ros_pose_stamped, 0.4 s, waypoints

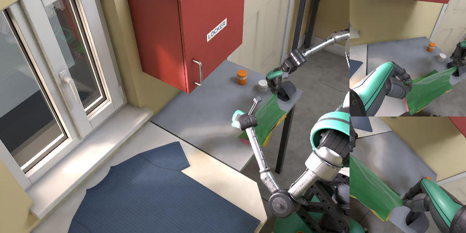R 451 -117 914, -15 0 -99, 98 14 -15, 0, tips 15 41 125, 21 52 126, 4 47 125, -12 47 122, -27 49 109. L 449 110 912, -18 -61 -77, -98 10 15, 0, tips 15 -42 122, 21 -55 125, 4 -56 124, -12 -52 122, -28 -54 109. Base. Camera -88 1105 2169, 48 -48 -73, -77 -63 -9
right_pose: {position: {x: 0.4507, y: -0.1174, z: 0.9145}, orientation: {x: -0.656, y: -0.751, z: 0.050, w: 0.057}}
right_gripper: {position: 0.0000}
right_thumb: {thumb_x: 0.0154, thumb_y: 0.0413, thumb_z: 0.1252}
right_index: {index_x: 0.0209, index_y: 0.0519, index_z: 0.1261}
right_middle: {middle_x: 0.0044, middle_y: 0.0468, middle_z: 0.1253}
right_ring: {ring_x: -0.0124, ring_y: 0.0466, ring_z: 0.1216}
right_little: {little_x: -0.0271, little_y: 0.0493, little_z: 0.1095}
left_pose: {position: {x: 0.4488, y: 0.1096, z: 0.9125}, orientation: {x: 0.649, y: -0.681, z: 0.169, w: 0.293}}
left_gripper: {position: 0.0000}
left_thumb: {thumb_x: 0.0146, thumb_y: -0.0424, thumb_z: 0.1219}
left_index: {index_x: 0.0211, index_y: -0.0552, index_z: 0.1247}
left_middle: {middle_x: 0.0040, middle_y: -0.0559, middle_z: 0.1239}
left_ring: {ring_x: -0.0124, ring_y: -0.0522, ring_z: 0.1216}
left_little: {little_x: -0.0280, little_y: -0.0538, little_z: 0.1094}
base: {forward: 0.0000, left: 0.0000, turn_left: 0.000}

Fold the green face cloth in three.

right_pose: {position: {x: 0.5046, y: -0.1177, z: 0.8911}, orientation: {x: -0.656, y: -0.753, z: 0.036, w: 0.039}}
right_thumb: {thumb_x: 0.0164, thumb_y: 0.0543, thumb_z: 0.1209}
right_index: {index_x: 0.0209, index_y: 0.0433, index_z: 0.1231}
right_middle: {middle_x: 0.0042, middle_y: 0.0440, middle_z: 0.1239}
right_little: {little_x: -0.0271, little_y: 0.0492, little_z: 0.1094}
left_pose: {position: {x: 0.5025, y: 0.1107, z: 0.8900}, orientation: {x: 0.647, y: -0.686, z: 0.186, w: 0.277}}
left_thumb: {thumb_x: 0.0164, thumb_y: -0.0448, thumb_z: 0.1210}
left_index: {index_x: 0.0208, index_y: -0.0527, index_z: 0.1230}
left_middle: {middle_x: 0.0040, middle_y: -0.0557, middle_z: 0.1238}
left_ring: {ring_x: -0.0125, ring_y: -0.0521, ring_z: 0.1216}
left_little: {little_x: -0.0280, little_y: -0.0537, little_z: 0.1094}
base: {forward: 0.0001, left: 0.0000, turn_left: 0.000}
